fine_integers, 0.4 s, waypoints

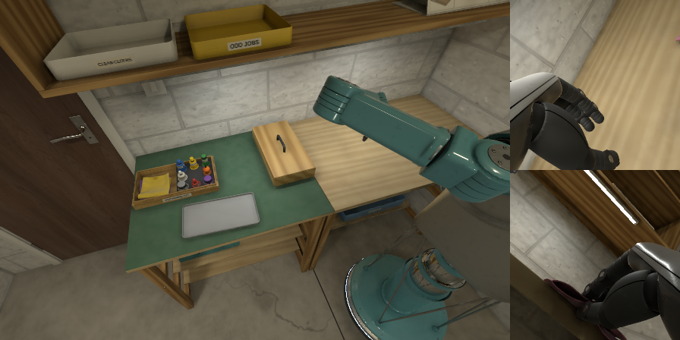R 275 -242 810, 91 -1 -42, 42 0 91, 0, tips 16 39 125, 23 51 126, 4 52 126. L 484 109 978, 0 -1 -100, -82 58 -1, 37, tips 15 -21 124, 21 -73 125, 4 -73 126. Base. Camera -118 705 1609, 65 -13 -75, -26 -96 -6
27541,-24166,80993,15217,15165,9679,0,1627,3868,12545,2337,5112,12578,426,5187,12601,48442,10937,97764,-14452,27888,-99,3744,1490,-2074,12431,2116,-7299,12549,382,-7339,12552,0,0,0

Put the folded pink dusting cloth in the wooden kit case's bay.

27511,-24163,81194,15447,15254,9559,0,1836,6653,11283,1904,3415,11791,499,4170,12062,48461,10913,97740,-14452,27888,-99,3806,1504,-1983,12437,2112,-7370,12546,386,-7345,12548,0,17,0
